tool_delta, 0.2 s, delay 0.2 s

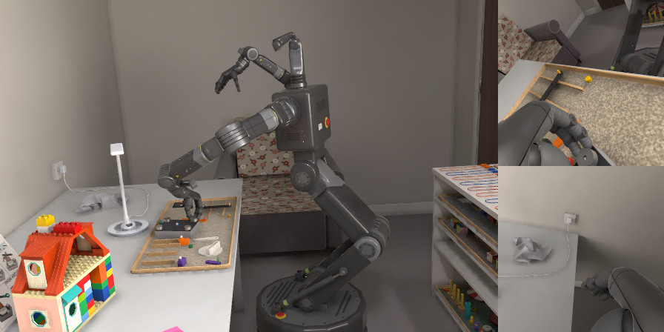R -122 218 2477, -12 91 -40, -96 0 29, 96, tips 15 -12 123, 21 106 124, 4 106 125, -13 107 122, -28 104 102. L -259 639 1787, 0 100 1, -53 1 -85, 17, tips 16 -30 124, 24 -63 125, 6 -62 125, -10 -40 63, -21 -39 57. Base. Camera 696, -2 24 97, 100 7 0

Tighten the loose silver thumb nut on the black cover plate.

R500500500 L500499500500501580485t500489497i499506498m500506498r500500496l500500497 B500500500
